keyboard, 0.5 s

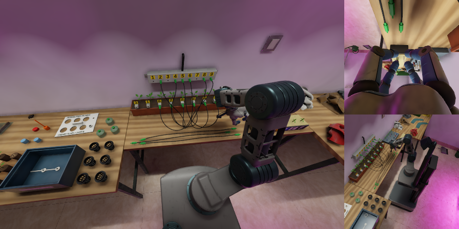R 443 592 466, 62 78 9, 44 -44 78, 29, tips 0 -24 157, 24 0 157, 0 24 158, -23 0 157. Base. Head -8 50. Camera 723, 0 77 64, 100 0 0

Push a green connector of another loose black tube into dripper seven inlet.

> d7 f51 s2 e2
